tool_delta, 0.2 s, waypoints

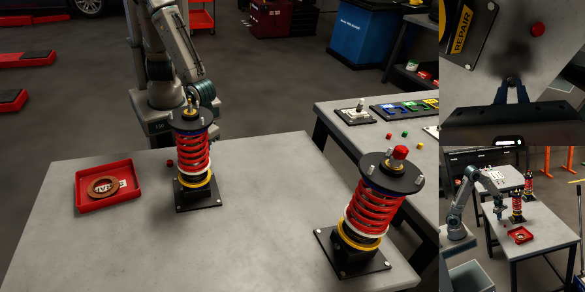R -54 594 720, 0 100 1, -73 -1 69, 18. Base. Camera 618, 0 62 79, 100 0 0

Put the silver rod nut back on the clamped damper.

R503499449500501501482 B500500500
